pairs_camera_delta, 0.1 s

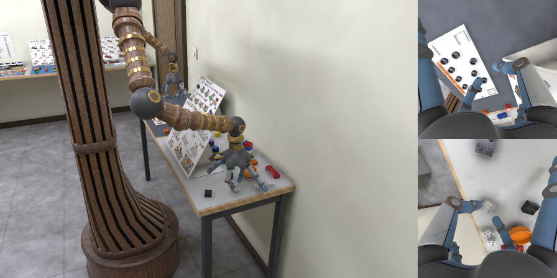R 124 200 1407, 4 90 43, 56 -38 74, 41, tips 0 -30 179, 146 0 158, 0 30 178, -143 0 160. L -250 -316 2268, 0 89 45, 71 -32 63, 40, tips 0 30 179, 146 0 157, 0 -30 178, -146 0 157. Base. Camera 864, 0 -89 -45

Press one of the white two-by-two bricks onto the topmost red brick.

R: position x=+0 y=+14 z=+8 rotation rx=+0.0 ry=+0.1 rz=-0.1 grip=-1 thumb thumb_x=+0 thumb_y=+2 thumb_z=+0 index index_x=+0 index_y=+0 index_z=+0 middle middle_x=+0 middle_y=-1 middle_z=+0 ring ring_x=-3 ring_y=+0 ring_z=-3 | L: position x=+0 y=+0 z=+0 grip=+1 thumb thumb_x=+0 thumb_y=+0 thumb_z=+0 index index_x=-1 index_y=+0 index_z=+0 middle middle_x=+0 middle_y=+0 middle_z=+0 ring ring_x=+0 ring_y=+0 ring_z=+1 | base forward=+0 left=+0 turn_left=+0.0
